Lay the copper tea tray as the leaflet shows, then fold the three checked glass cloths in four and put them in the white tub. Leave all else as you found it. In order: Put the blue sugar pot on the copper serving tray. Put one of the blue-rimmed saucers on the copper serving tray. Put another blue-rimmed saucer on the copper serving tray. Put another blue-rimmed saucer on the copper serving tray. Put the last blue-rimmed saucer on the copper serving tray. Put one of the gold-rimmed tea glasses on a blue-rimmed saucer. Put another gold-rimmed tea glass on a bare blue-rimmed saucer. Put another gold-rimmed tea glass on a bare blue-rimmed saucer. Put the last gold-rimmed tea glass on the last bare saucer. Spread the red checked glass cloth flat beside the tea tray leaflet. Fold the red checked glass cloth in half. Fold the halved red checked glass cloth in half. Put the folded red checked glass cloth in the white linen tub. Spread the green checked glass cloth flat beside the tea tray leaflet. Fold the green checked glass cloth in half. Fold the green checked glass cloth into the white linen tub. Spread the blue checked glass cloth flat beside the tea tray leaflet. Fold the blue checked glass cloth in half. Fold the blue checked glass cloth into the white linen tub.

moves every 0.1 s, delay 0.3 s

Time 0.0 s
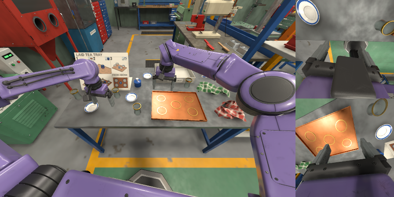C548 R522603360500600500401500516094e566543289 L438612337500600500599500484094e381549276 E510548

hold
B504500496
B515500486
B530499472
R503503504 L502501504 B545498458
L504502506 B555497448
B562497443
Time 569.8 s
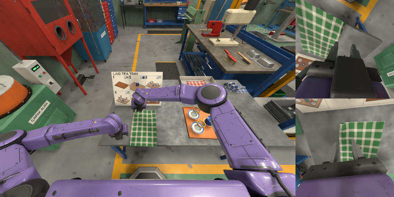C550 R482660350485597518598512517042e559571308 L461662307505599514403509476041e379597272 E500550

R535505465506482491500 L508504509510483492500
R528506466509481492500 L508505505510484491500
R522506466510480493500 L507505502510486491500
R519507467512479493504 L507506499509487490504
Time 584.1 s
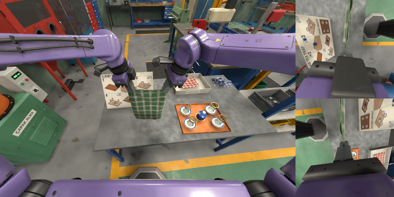C550 R519587333476596512486485598003e595524274 L481587333521597512488515402003e406522269 E500550

L502499500500501500500 B500500426
L501500499 B500500421
R501499500 L501500499 B500500418
B500500415
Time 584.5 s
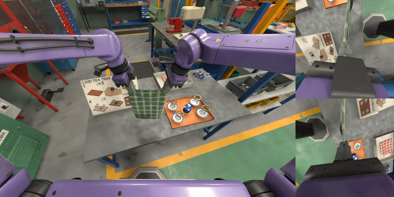C550 R520587332476596512486485598003e595524275 L481587333521597512488515402003e406522269 E500550

B500500412
R501500499 B500500410
R501500499 B500500409
B500500410
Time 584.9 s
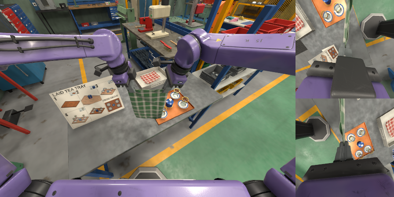C550 R520587332476596512487485598003e595524275 L482587333521597512487515402003e406522268 E500550

B500500411
B500500412
B500500414
B500500418
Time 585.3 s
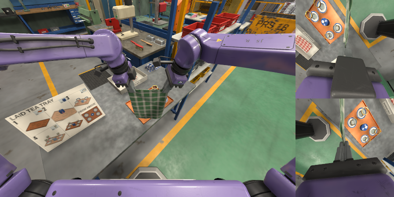C550 R520587332476596512487485598003e595524275 L482587333521597512487515402003e406522268 E500550

B500500422
B500500427
B500500432
R499500500 B500500438
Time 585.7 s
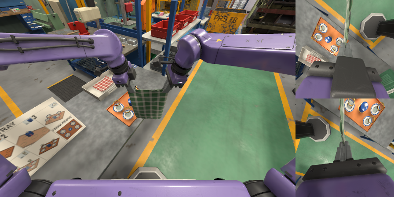C550 R520587332476596512487485598003e595524275 L482587333521597512487515402003e406522269 E500550

B500500444
B500500451
L499500500 B500500458
B500500466
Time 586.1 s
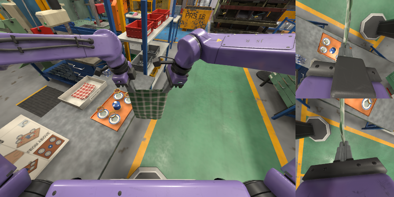C550 R520587332476596512487485598003e595524274 L482587333521597512487515402003e406522269 E500550

R498499500 L498500500 B500500474
B500500483
B500500491
R498500500500500500500 B503500497
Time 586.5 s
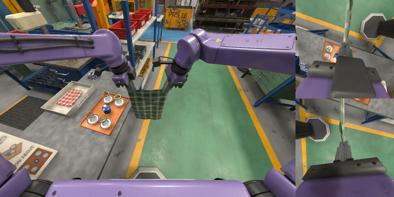C550 R520588333476596512487485598003e596524273 L481587333521597512487515402003e407522270 E500550

B510500500
L499500500 B521500500
B533500500
B543500500
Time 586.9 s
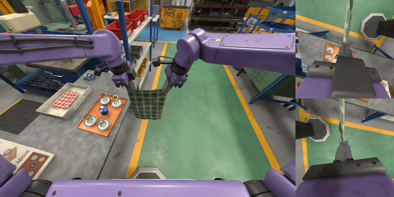C550 R519587333476596512487485598003e596524273 L481587333521597512487515402003e407522271 E500550

B552500501
B559500501
B566500500
B570500500
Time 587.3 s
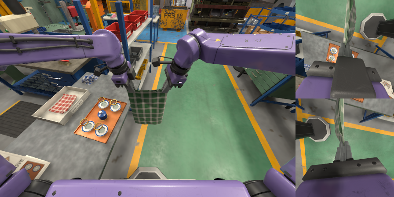C550 R519587333476596512486484598003e596524271 L481587333521597512487515402003e407522269 E500550

B572500500
B572500500
B572500500
B569500500
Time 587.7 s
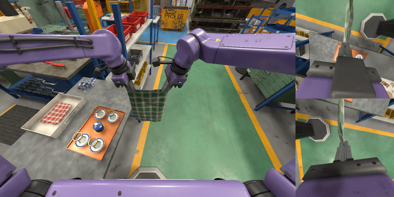C550 R519587333476596512486485598003e596524269 L481587333521597512487515402003e407522268 E500550

B564500500
B557500500
B550500500
B541500500
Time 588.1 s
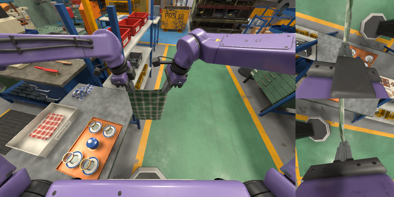C550 R519588332476596511486485598003e596524269 L481588332521597512487515402003e407522267 E500550

B531500500
B519500500
B508500501
B503500504
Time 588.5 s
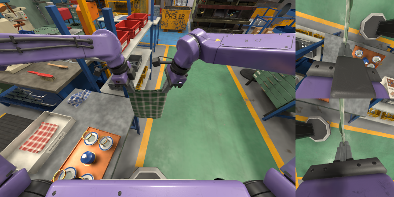C551 R519588332476596511486485598003e596524270 L481588332521597512487515402003e407522268 E500550

B503500510
R500499498 B506500519
B510500528
B513500536
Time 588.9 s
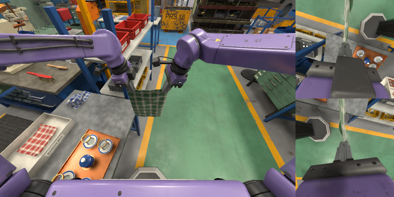C550 R519587333476596512486485598003e596524272 L481587333521597512487515402003e407522271 E500550

R498501503 L498501503 B516501544
L498500500500499500500 B518501551
B520501557
R498499499 B522501562
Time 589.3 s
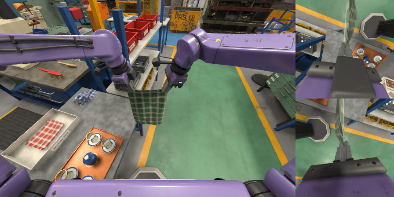C550 R519587333476596512486485598003e596524273 L481587332521597512487515402003e407522271 E500550

R499500500500499500500 B525502569
B527502574
B528502578
L498500501 B529502581
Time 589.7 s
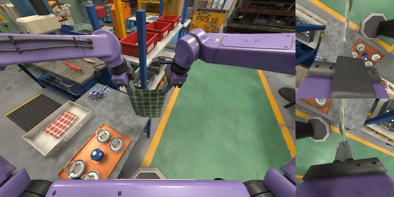C550 R519587333476596512487485598003e597524270 L481587333521597512488515402003e408522272 E500550

B531503585
B532503588
B532503588
B532503588
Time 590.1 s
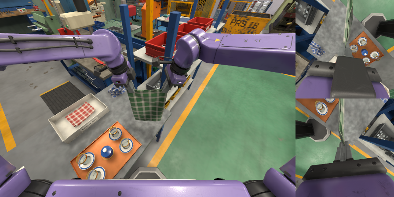C550 R519588333476596511486485598003e597524268 L481587332521597512488515402003e408522272 E500550

R499500500 B532503589
B532503589
B531503587
B530503584
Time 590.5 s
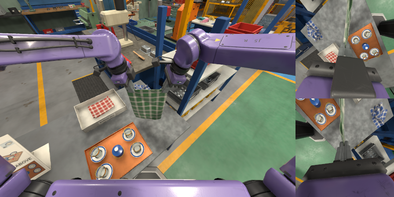C550 R519588333476596511486485598003e598524268 L481587332521597512488515402003e408522272 E500550

B529503581
B528503577
B527502572
B525502567
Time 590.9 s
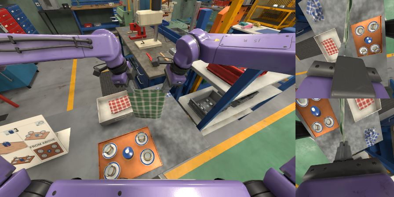C550 R519588333476596511486485598003e597524268 L481587332521597512488515402003e408522272 E500550

B523502562
R501499499 B520502558
B518502550
B515501543
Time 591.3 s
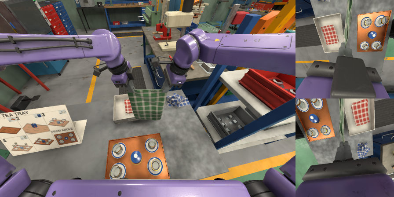C550 R519588333476596511486485598003e597524269 L481587332521597512488515402003e408522271 E500550

L501499499 B512501536
L502500499 B509501528
B507501522
B504501513
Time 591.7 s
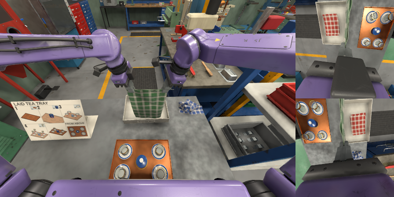C550 R519587333476596511486485598003e597524271 L481587332521597512488515402003e408522271 E500550

R502500499 L501499499
L501499499
hold
hold
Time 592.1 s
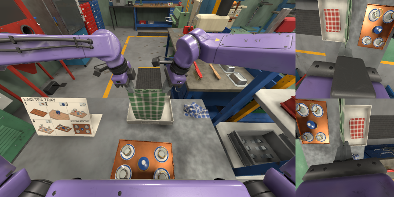C550 R519587333476596511486485598003e596524272 L481588332521597512488515402003e407522270 E500550

hold
R499500500
hold
L500500500
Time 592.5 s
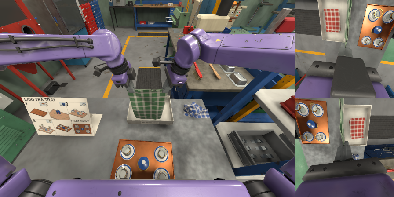C550 R519587333476596512486485598003e596524273 L481587332521597512488515402003e407522271 E500550

hold
hold
hold
B500500500
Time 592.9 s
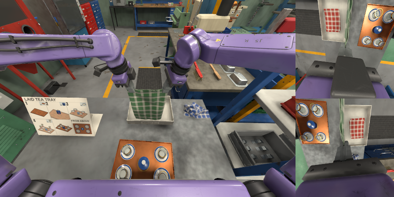C550 R519587333476596511486485598003e596524273 L481587332521597512488515402003e407522271 E500550

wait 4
R501501504501500500500 L501501504501500500500
R502502508502500500500 L501502509502500500500
R503504517503500500500 L503504517503500500500
R505505525505500500500 L505505525505500500500
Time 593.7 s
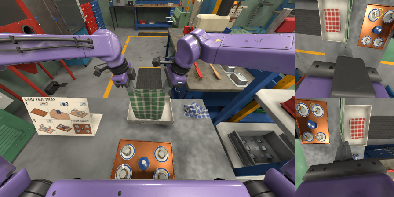C550 R519587333476596512486485598003e596524273 L481587333521597512488515402003e407522271 E500550

R507507534507501500500 L507507534507500500500
R508509541508501500500 L508509541508501500500
R509509545509501500500 L509509546509500500500
R509510546510501499500 L509510547510501500500
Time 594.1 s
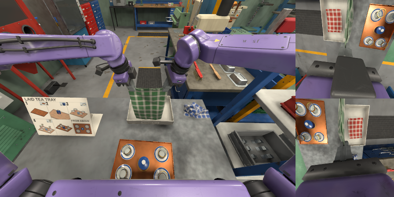C550 R520588336476596514486482597003e596525274 L482588336521597514488517402003e409522273 E500550

R509510546510501499500 L509510548510500499500
R509511546510501499500 L508511548510501499500
R507512546510501500500e491509516 L507513547510500499500e515515522
R506515546510500500500e490510517 L505515547510500500500e514516522
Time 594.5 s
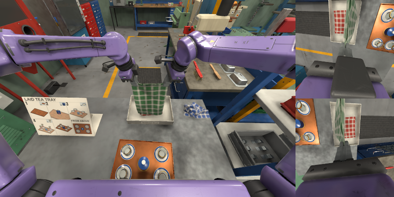C550 R522591349476595522487475596003e594527278 L484591349521595522487525404003e414524279 E500550

R504518545510500500500 L504518546511500500500
R503520544510500500500 L503520545511500500500
R502522543510500500500 L502522543510500500500
R502523542510500500500 L501523542510500500500
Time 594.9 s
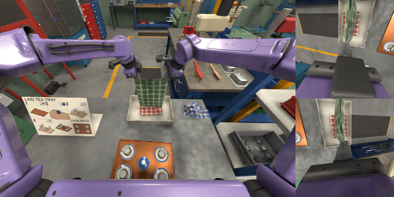C550 R524594362477592531488465593003e592530283 L486595363521593531487534407003e419528285 E500550

R501526539509500500500 L501526539509500499500
R501529535508500500500 L501529535508500499500
R500533527506500500500 L500533528507500499500
R500536518505500500500 L500536519505500500500
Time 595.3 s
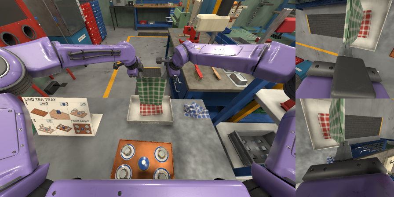C550 R525601375477589540487457589003e588535289 L487601376521589540487543411003e423533291 E500550

R500537505 L500537505
R500536492501500500500 L500536492501500500500
R499532479499500500500e502500498 L499532479499500500500e497500500
R499528470497500500500e504495495 L499529470497500500500
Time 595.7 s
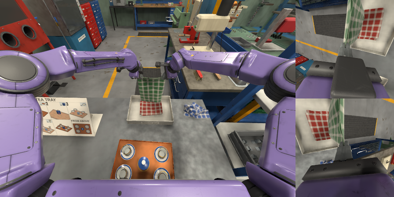C550 R525610385477586545487451586003e586541294 L487610385522586546487549414003e426539296 E500550

R499526464496500500500 L499526464496500500500
R499525461496500500500 L498525461496500500500
R499526459496500500500 L499526460495500500500
R500528459495500500500 L499527459495500500500
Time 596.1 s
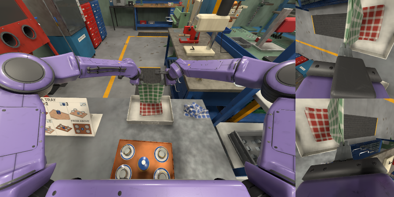C550 R525620381477586546487451586003e586542295 L487620382522586546487549414003e426540296 E500550

R499528460495500500500 L499528460495500500500
R499529460495500500500 L498529460495500500500
R498529460495500500500 L499529460495500501500
R499529460495500500500e497494497 L499529460495500501500e510493496
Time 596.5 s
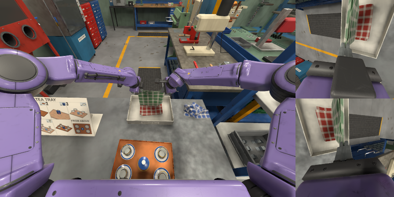C550 R525628370477588542488454588003e588540293 L487628370522588542487545412003e426536294 E500550

R499528460495500500500 L499529460495500501500
R500528460495500500500 L499528460495500500500
R499526463 L498526463496500500500
R499524467496500500500 L498523467496500500500
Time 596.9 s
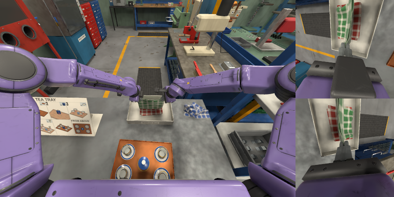C550 R525637358477590538488459590003e588539292 L487637359521590538487541410003e429533293 E500550

R499518474 L498519474
R500514481497500500500 L499514481497500500500
R500508488 L500508489
hold
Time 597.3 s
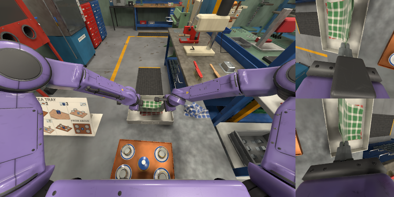C550 R525645347477591534488462592003e586537291 L487645347521592534487537408003e434531291 E500550

hold
hold
R500500500
hold
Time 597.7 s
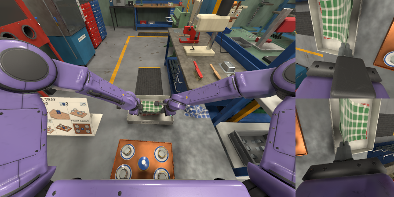C550 R525648342477592532488465593003e586537292 L486648343521592532487535407003e437530291 E500550

L500500500
R500500503499500500500 L500501503
R500501506498500501500 L500501507499500500500
R500502513496500501500 L501502513497500500500
R500504520495500501500 L501503519495500500500
R500505527493500500500 L501505527493500500500
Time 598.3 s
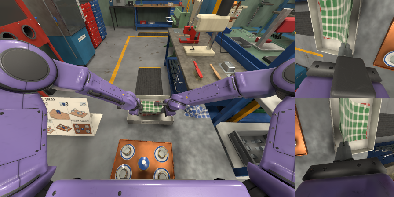C550 R525648342477592532488465593003e586537292 L486648343521592532487535407003e437530291 E500550

R501507531492500500500 L500507531492500500500
R501509533493500500500 L500510534492500500500
R501513533494500501500 L500513533493500500500
R501517532495500501500 L500516533495500500500
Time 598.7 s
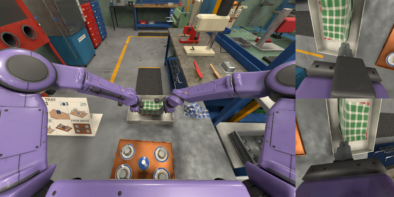C550 R525649348477594527488470595003e587542294 L487649349521594527486530406003e430537295 E500550

R501520532 L500519531496500500500
R501522532497500500500 L500522531
R501523531 L500523531498500500500
R501524531 L501524531
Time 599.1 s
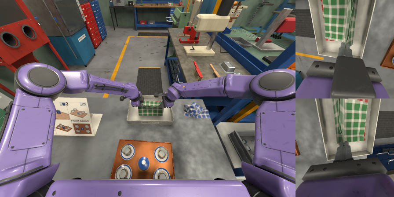C550 R525653358476595520488476596003e588551299 L487653359521596520486523404003e426549301 E500550

R500524530499500500500 L501524531499500500500
R501525529 L501525530
R501526528 L501526529
R501527528 L500528528
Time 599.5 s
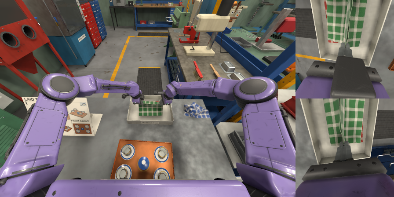C550 R525660367476596518488479597003e584561303 L487660368521596518486521403003e428560305 E500550

R500527528501500500500 L500528527
R501526525 L500526524501500500500
R501523522502500500500 L501523522
R501519517 L500518517502499500500
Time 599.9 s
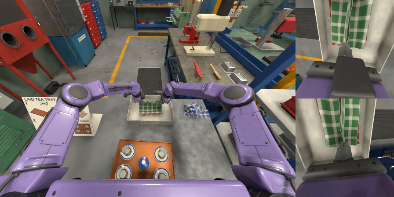C550 R525668376476596517488479597003e579571306 L487668377521596517486520403003e433572307 E500550

R501513512 L500514512
R500508507
hold
hold
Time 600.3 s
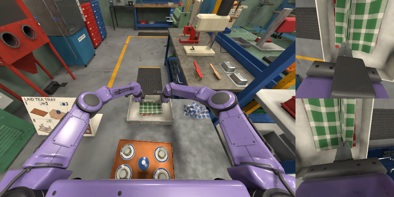C550 R525675382476595518488478597003e573581307 L487675383521596518486521403003e439583307 E500550

hold
L500500500
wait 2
R500501500501500500500 L500501500
R500502501502500500510 L500503501502500500510
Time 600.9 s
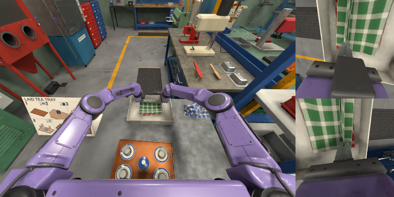C550 R525676384476595519488478597003e571584307 L487676384521596519487522403003e441586307 E500550

R500504501503500500509 L500504501503500500509
R500504501503500500511 L500504501503500500518
R500504501 L500503501
R500502502 L500502502
R500501505502500500500 L500501505503500500500
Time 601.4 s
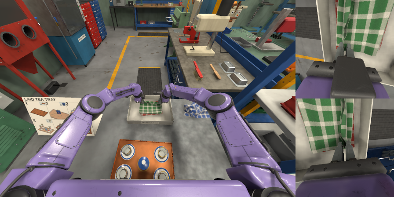C550 R525677384476595521488476596012e572584307 L487677385521596520487523404012e441586307 E500550

R500500509504500500500 L500500509505501500500
R500499515508500500500 L501499515508501500500
R500497520511500499500 L501497520511500500500
R500489519512500499500e499492501 L501490519511500500500
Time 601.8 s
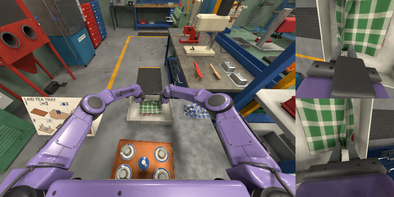C550 R525678385476594523488474596024e572584307 L487678386521595523487526404023e441587307 E500550

R501480515511500499500e503482501 L500480515510500499500e491485502
R501468507508500500500e509469501 L500468507508500499500
R500461499505500500500 L499461499
R499457489 L500457489
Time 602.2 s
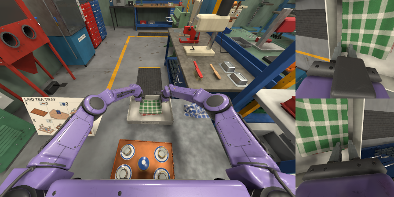C550 R525677390477592532488465593024e571585307 L487677391521592532486535407023e442587307 E500550

R500458481500500500500 L499458481500500500500
R500459475498500500500 L500459474498500500500
R500460471496500500500 L499460471497500501500
R499460470496500500500 L499460470496500500500
